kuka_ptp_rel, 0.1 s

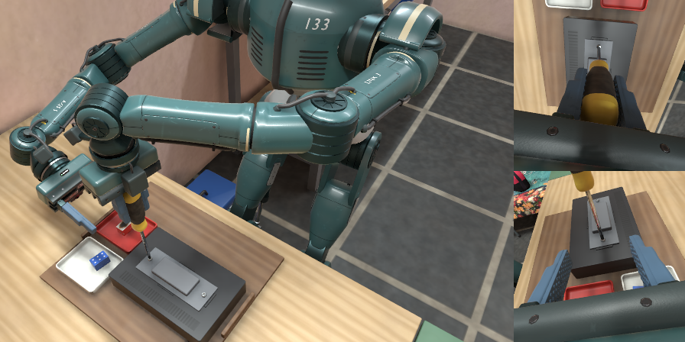R joints 50 42 -50 73 -54 72 -81, 530 -145 135, 0 93 -37, 100 0 -1, 66. L joints 96 -2 -89 58 -85 93 -38, 525 -52 210, 1 -1 -100, -99 15 -1, 29. Torso joints 387. Base. Camera 781 375 773, -58 -39 -72, -56 83 0

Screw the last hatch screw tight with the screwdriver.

L: PTP_REL {A1 -0.12, A2 0.21, A3 0.22, A4 0.38, A5 -0.20, A6 0.07, A7 -11.11}
L: GRIP(0.3)
